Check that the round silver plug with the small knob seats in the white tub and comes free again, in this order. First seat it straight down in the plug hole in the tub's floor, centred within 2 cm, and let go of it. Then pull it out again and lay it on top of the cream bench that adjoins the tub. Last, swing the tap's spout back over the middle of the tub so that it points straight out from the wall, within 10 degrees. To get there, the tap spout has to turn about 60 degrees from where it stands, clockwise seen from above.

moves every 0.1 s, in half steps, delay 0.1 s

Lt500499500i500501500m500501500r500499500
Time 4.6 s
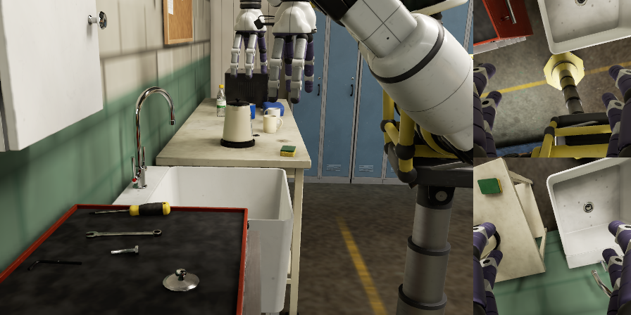C515 R515535716500600500471500404202t529383735i529616735m471616735r471384735e620473765 L542537576500600500529500596202t529617735i529383735m471383735r471617735e545474460

L497500492500496500500t500488500i500512500m500512500r500488500
L491502479500488500500r500488500
L482504460502478502500t500490500i500511500m500511500r500489500
L474504445504470501500t500494500i500511500m500511500r500489500
L471504435504464501500t500495500i500511500m500511500r500489500e529512433
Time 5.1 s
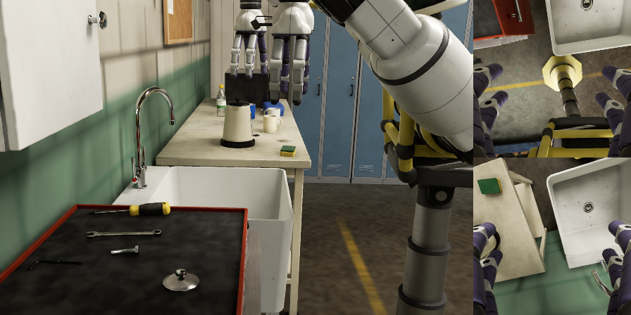C515 R515535716500600500471500404202t529383735i529616735m471616735r471384735e620473766 L539538569499600501515499599177t529602735i529400735m471400735r471600735e548475452

L468504432502462502500t500494500i500511500m500511500r500489500e531512433
L468506432502462502500t500493500i500511500m500511500r500489500e531514437
L468506434502464502500t500492500i500511500m500511500r500489500e530516441
L468506432502462502500t500492500i500511500m500511500r500489500e530518443
L470506433502464502500t500491500i500511500m500511500r500489500e529518447
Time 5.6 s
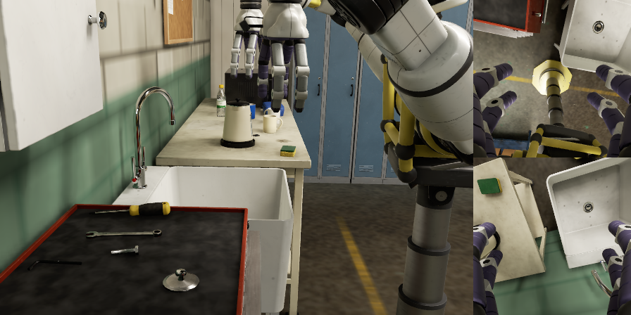C515 R515535716500600500471500404202t529383735i529616735m471616735r471384735e620473766 L530539551498600505479495598147t529590735i529418735m471418735r471582735e556480434

L471508435500464502500t500491500i500511500m500511500r500489500e529518451
L471510435500464502500t500491500i500511500m500511500r500488500e528520454
L468510434500462502500t500491500i500511500m500511500r500488500e528522454
L468510434502462502500t500490500i500512500m500512500r500488500e530524453
L468510432502462502500t500490500i500512500m500512500r500488500e530526455
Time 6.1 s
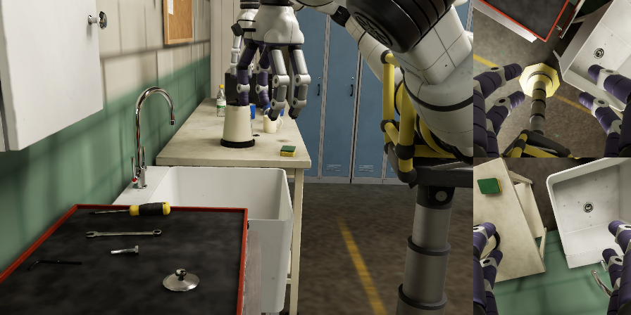C515 R515535716500600500471500404202t529383735i529616735m471616735r471384735e620473766 L522542534495600507447491584114t529575735i529435735m471435735r471564735e564487420

L468512432502462502500t500491500i500512500m500512500r500488500e530528455
L468514434502462502500t500489500i500512500m500512500r500488500e528528458
L468516434502464502500t500489500i500512500m500512500r500488500e527530460
L470516433502464500500t500488500i500513500m500513500r500488500e527530462
L468518432504462499500t500488500i500513500m500513500r500487500e527532462
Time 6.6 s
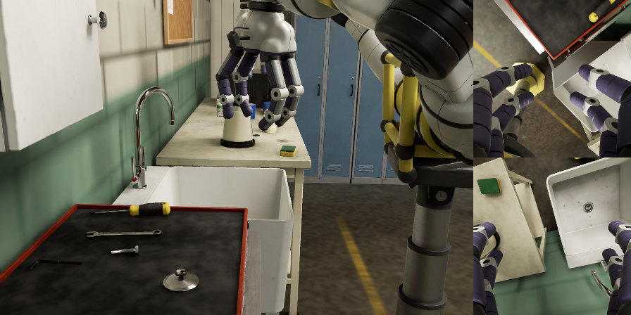C515 R515535716500600500471500404202t529383735i529616735m471616735r471384735e620473766 L513546516492599509421488561077t529557735i529454735m471454735r471545735e571496408

L468520432504462499500t500487500i500513500m500513500r500487500e527532464
L468520432504464501500t500487500i500513500m500513500r500487500
L471520435502464502500t500487500i500506500m500506500r500494500
L470522433502462500500t500487500i500506500m500506500r500494500
L470524433504462499500t500488500
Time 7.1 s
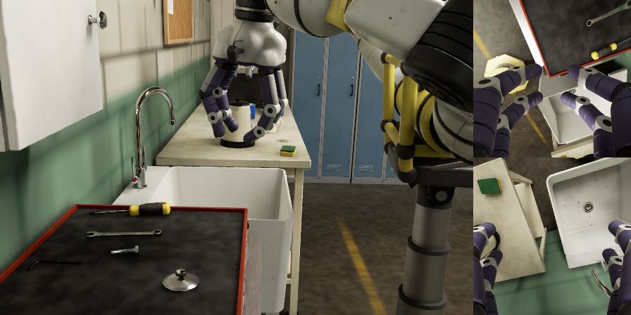C515 R515535716500600500471500404202t529383735i529616735m471616735r471384735e620473766 L504551499490599512405487529040t529535735i529470735m471470735r471530735e578506398

L468524434504464499500t500493497i500513496m500513496r500487496e525532474
L468526434504464499500t500496500i500501500m500501500r500499500e525530476
L469526436506462499500e525532476
L469528436506462499500t500499501
L468528432506462499500i500498500m500498500
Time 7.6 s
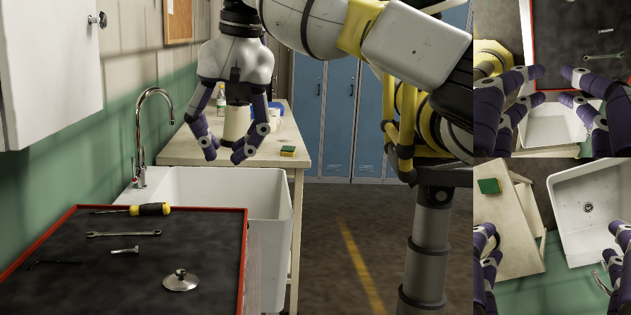C515 R515535716500600500471500404202t529383735i529616735m471616735r471384735e620473766 L496558481488598514401488494028t529527735i529473735m471473735r471526735e585516391

L470532432506464499500r500501500
L468532432504464499500
L468530434504462499500
L468530434506462499500
L470532433506464499500e520524487
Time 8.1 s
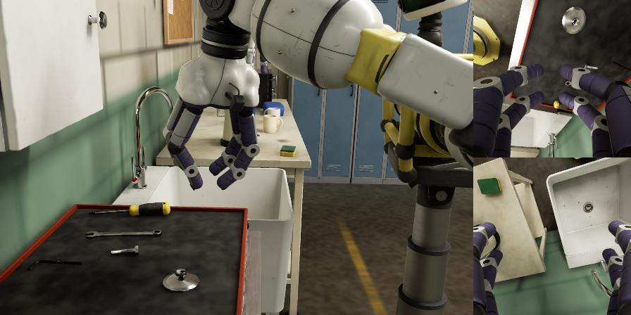C515 R515535716500600500471500404202t529383735i529616735m471616735r471384735e620473766 L487566464485597516409493460029t529527735i529473734m471473734r471527735e590526386

L470534433506464497500
L468536434506462499500
L466540434506462499500
L470556446506468499500
L471576464504476499500
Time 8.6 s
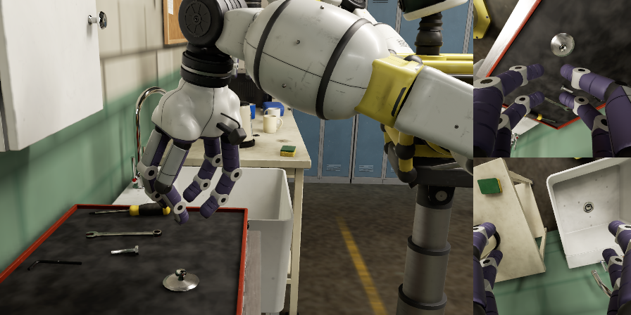C515 R515535716500600500471500404202t529383735i529616735m471616735r471384735e620473766 L479577447483597519427500432029t529527735i529473734m471473734r471527735e594533383

L479578483500484500500
L485562496
L494534503
hold
hold
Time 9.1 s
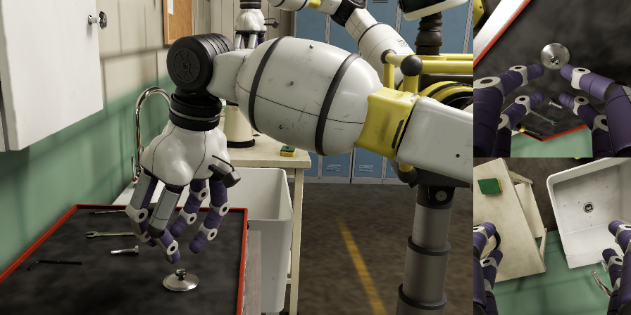C515 R515535716500600500471500404202t529383735i529616735m471616735r471384735e620473765 L475591445482597517432500427029t529527735i529473734m471473734r471527735e595537382

L498498502500500502500
hold
hold
L498504500
L498508500
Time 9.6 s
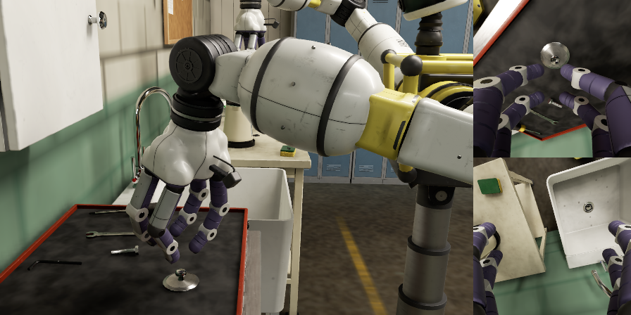C515 R515535716500600500471500404202t529383735i529616735m471616735r471384735e620473765 L475591445481597518432500427029t529527735i529473734m471473734r471527735e595537382

L496510499
L496508499
L496508499
L496508501
L496510501
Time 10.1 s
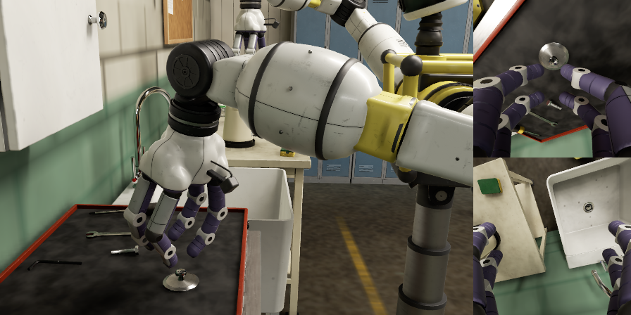C515 R515535716500600500471500404202t529383735i529616735m471616735r471384735e620473765 L474593445481597518432500427029t529527735i529473734m471473734r471527735e595537382

L496510501
L496508501
L496508501
L498510498e502496500
L500512498
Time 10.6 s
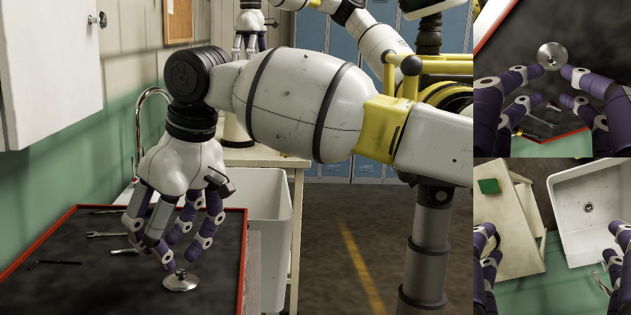C515 R515535716500600500471500404202t529383735i529616735m471616735r471384735e620473765 L473596445481597518432500427029t529527735i529473734m471473734r471527735e594537383

L500510500
L500512500
L500512500
L500510500
L500510500
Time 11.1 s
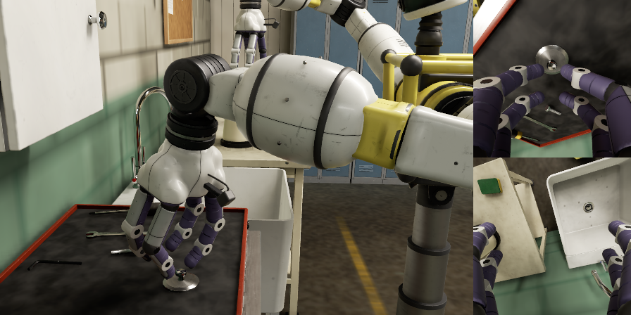C515 R515535716500600500471500404202t529383735i529616735m471616735r471384735e620473765 L473599445481597518432500427029t529527735i529473734m471473734r471527735e595538382

L500512500
L500512500
L500512500
L500510500
L500512500
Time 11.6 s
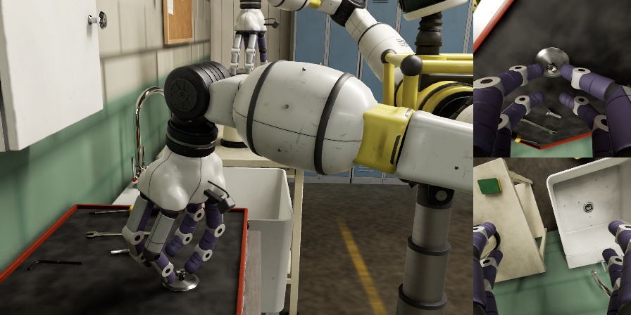C515 R515535716500600500471500404202t529383735i529616735m471616735r471384735e620473765 L473601445481597518432500427029t529527734i529473734m471473734r471527735e595538382

L500500500
hold
hold
hold
hold
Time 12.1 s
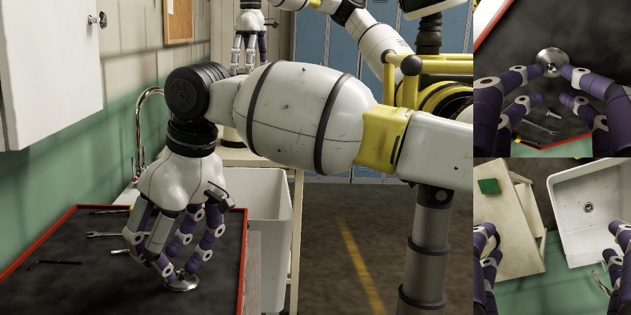C515 R515535716500600500471500404202t529383735i529616735m471616735r471384735e620473765 L473601445481597518432500427029t529527734i529473734m471473734r471527735e595538382

hold
Lt500495500i500504500m500505500r500495500
hold
Lt500495500i500505500m500505500r500495500
Lt500495500i500504500m500505500r500494500
Lt500495500i500505500m500505500r500495500
Lt500500499i500501500m500505500r500494500
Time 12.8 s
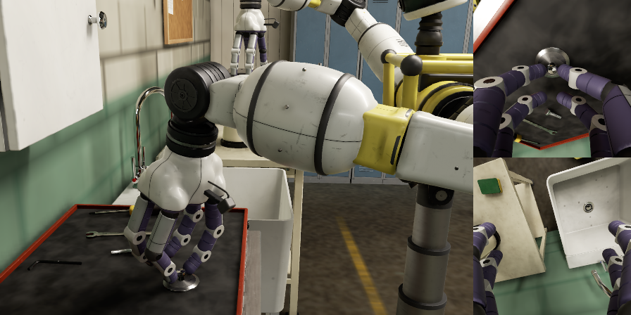C515 R515535716500600500471500404202t529383735i529616735m471616735r471384735e620473766 L473601445481597517432500427018t529521735i529477735m471480734r471520735e595538382

Lt500501500m500505500r500494500
Lm500505500r500494500
Lm500505500r500494500
Lm500505500r500495500
Lt500499500m500501500r500499500
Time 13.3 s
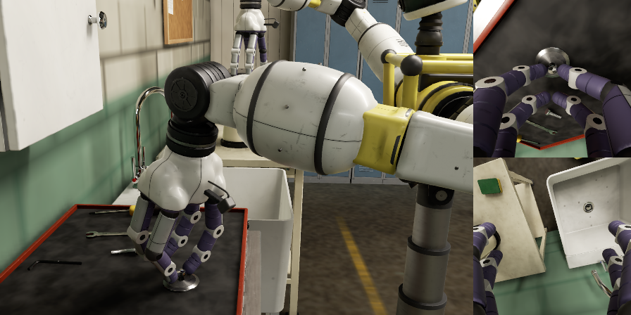C515 R515535716500600500471500404202t529383735i529616735m471616735r471384735e620473766 L473601445481597517432500427019t529522735i529478735m471487735r471511735e595538382

Lt500491496i500513495m500511494r500488494
Lt500481492i500527489m500525487r500474486
Lt500472487i500539481m500537479r500462478
hold
hold
L500486500
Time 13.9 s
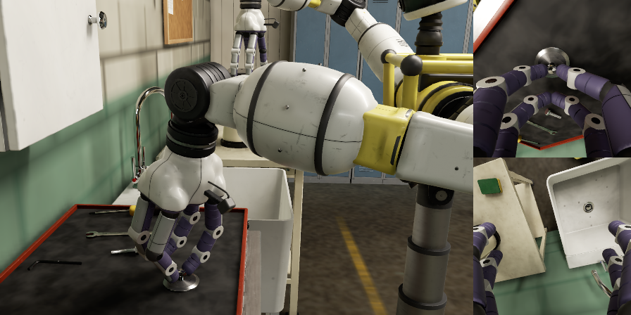C515 R515535716500600500471500404202t529383735i529616735m471616735r471384735e620473765 L473601445481597518432500427013t529519734i529480734m471490733r471509733e595538382

L500468502
L500444514
L501432532
L501438564
L501460591e461456522
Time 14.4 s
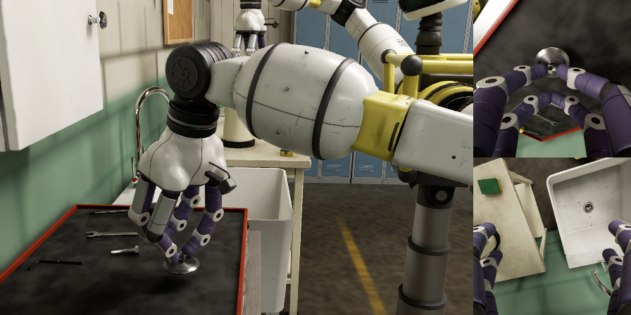C515 R515535716500600500471500404202t529383735i529616735m471616735r471384735e620473765 L473589449481596518432500427013t529519734i529480734m471490733r471509733e592534384

L501484607e459456524
L502498615e457458526
L504506613e457464526
L502508611e458464528
L502508611504502499500e454464533
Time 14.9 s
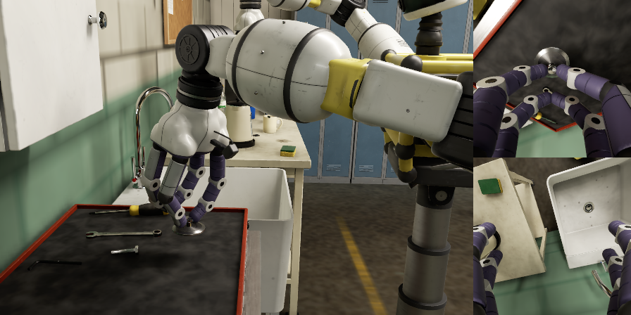C515 R515535716500600500471500404202t529383735i529616735m471616735r471384735e620473765 L474587477481597516432499427013t529519734i529480734m471490733r471509733e580522392

L502508615e451464537
L502506615e449462542
L504506613
L504506613
L502506613
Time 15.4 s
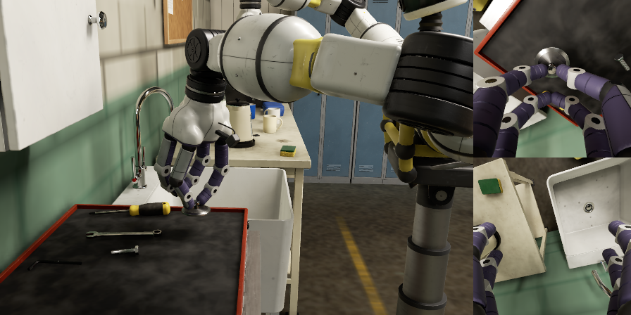C515 R515535716500600500471500404202t529383735i529616735m471616735r471384735e620473765 L475588507481597516432499427013t529519734i529480734m471490733r471509733e565511405

L502506615e446464558
L502506613e448462562
L502506613e447468566
L502506613e447472568
L502506613e450474572
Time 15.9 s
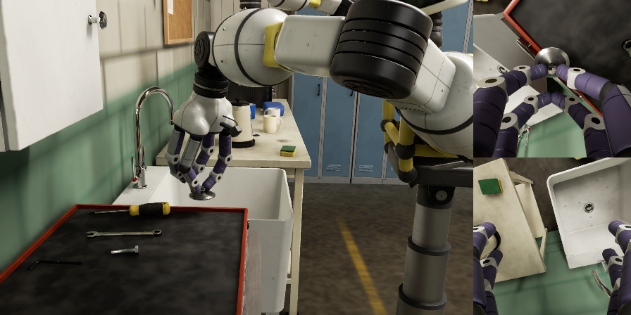C515 R515535716500600500471500404202t529383735i529616735m471616735r471384735e620473765 L476590537481597516432499427013t529519734i529480734m471490733r471509733e550501424

L502506613e450476576
L502506613e453480579
L502504611e455480581
L502506613e457482585
L502506615e460484588
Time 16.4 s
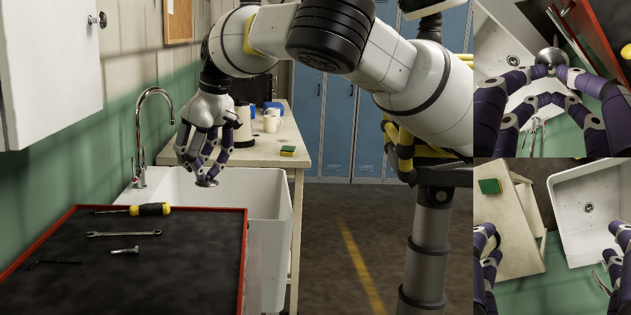C515 R515535716500600500471500404202t529383735i529616735m471616735r471384735e620473765 L477592566482597516432500427013t529519734i529480734m471490733r471509733e537494448

L502508613e462490588
L502508615e465492592
L502512615e467496594
L502520613e469502593
L501530607e472508591
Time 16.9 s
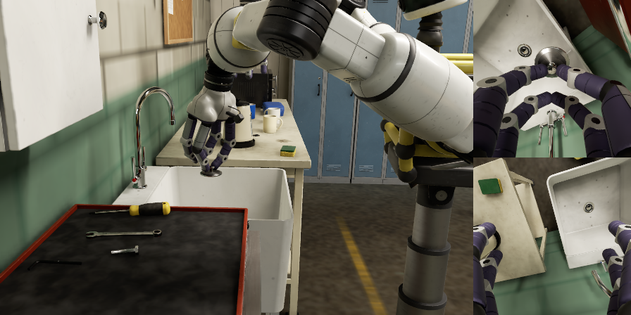C515 R515535716500600500471500404202t529383735i529616735m471616735r471384735e620473765 L479594596482597516432500427013t529519734i529480734m471490733r471509733e528492475

L500540603e474514589
L502554601e474524589
L499562595e477528582
L501574581e480534574
L500580573
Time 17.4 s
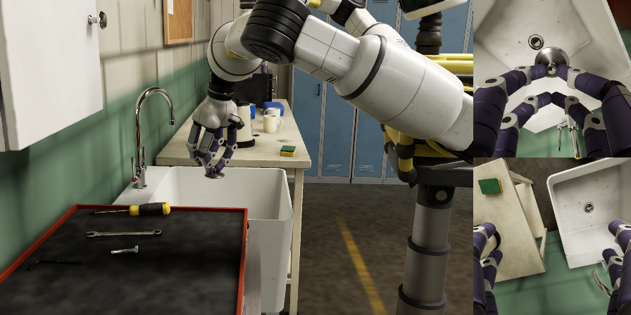C515 R515535716500600500471500404202t529383735i529616735m471616735r471384735e620473765 L479608623482597516432500427013t529519734i529480734m471490733r471509733e521499500

L501592564
L500600557
L500604544
L499604536
L499608533
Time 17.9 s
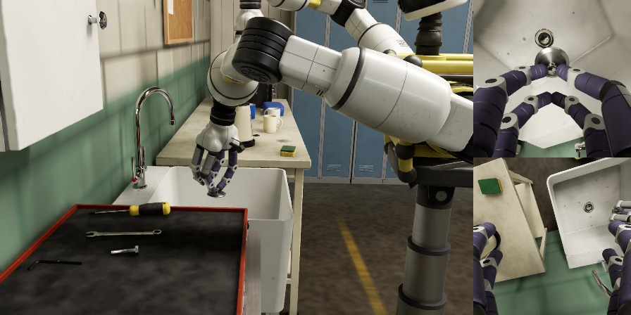C515 R515535716500600500471500404202t529383735i529616735m471616735r471384735e620473765 L480633638482597516432500427013t529519734i529480734m471490733r471509733e517513517

L500608530e489554540
L498608529e491556540
L500606528e493560539
L499604524e495562539
L499598524
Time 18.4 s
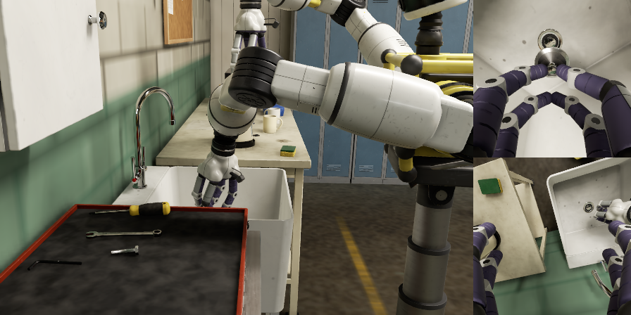C515 R515535716500600500471500404202t529383735i529616735m471616735r471384735e620473765 L480661646482597517432500427013t529519734i529480734m471490733r471509733e515529529

L499578518
L498550512
L499524504
L498508500
hold
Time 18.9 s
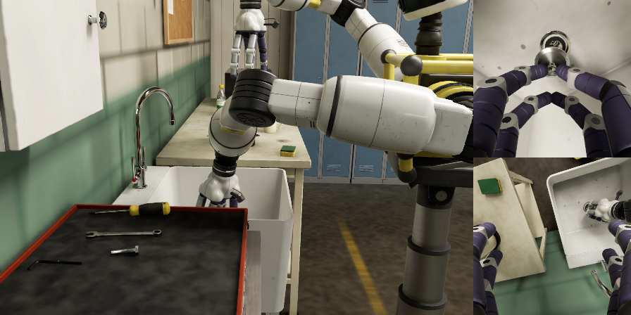C515 R515535716500600500471500404202t529383735i529616735m471616735r471384735e620473765 L480676650481597517432500427013t529519734i529480734m471490733r471509733e515538534

hold
hold
hold
L496518501
L492538501
L490560499
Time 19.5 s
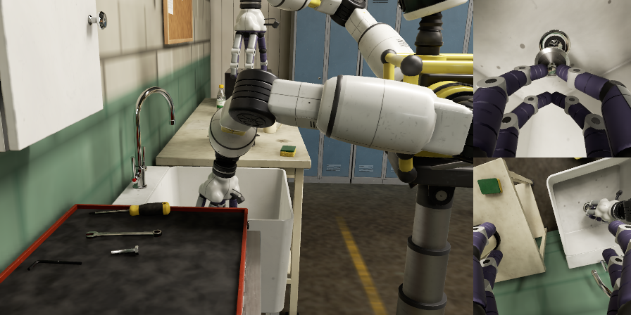C515 R515535716500600500471500404202t529383735i529616735m471616735r471384735e620473765 L480678650481597518432500427013t529519734i529480734m471490733r471509733e515541534

L486572500
L490576501
L494572503e505546518
L496558501e504534516
L498542500e503524510
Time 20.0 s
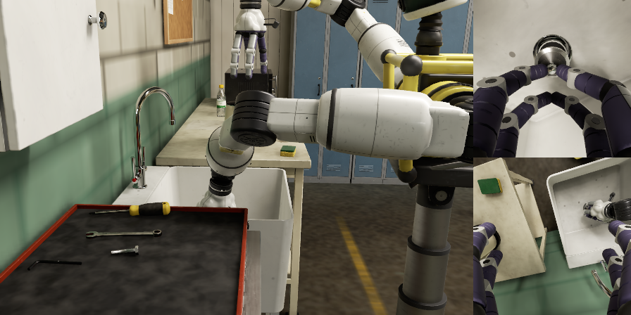C515 R515535716500600500471500404202t529383735i529616735m471616735r471384735e620473765 L477697650482597517432500427013t529519734i529480734m471490733r471509733e516554539

L500520500e502508502
hold
hold
hold
hold
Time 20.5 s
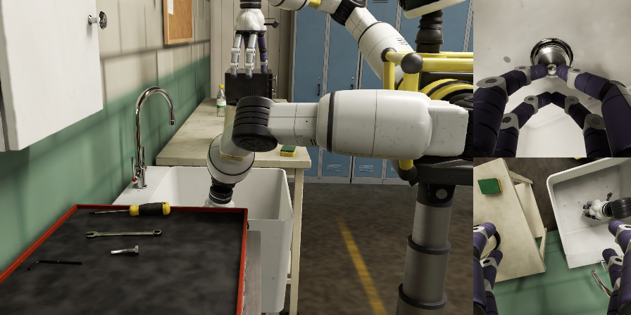C515 R515535716500600500471500404202t529383735i529616735m471616735r471384735e620472766 L477701650481597518432500427013t529519734i529480734m471490733r471509733e516555539

hold
L500498500
L498498500
hold
hold
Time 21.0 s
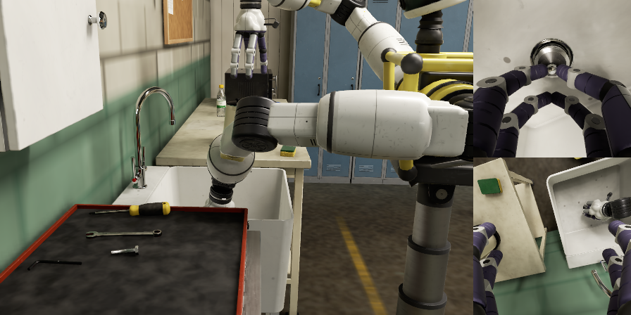C515 R515535716500600500471500404202t529383735i529616735m471616735r471384735e620472766 L477700650481597518432500427013t529519734i529480734m471490733r471509733e516555539

hold
L500502500
L502508502
L502512502
L500512500
L498510500
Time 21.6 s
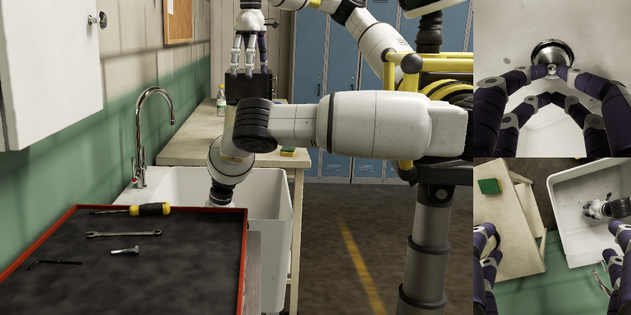C515 R515535716500600500471500404202t529383735i529616735m471616735r471384735e620472766 L477702651481597518432500427013t529519734i529480734m471490733r471509733e516557540

L500510500
L502512500
L502512500
L502516500
L502520500
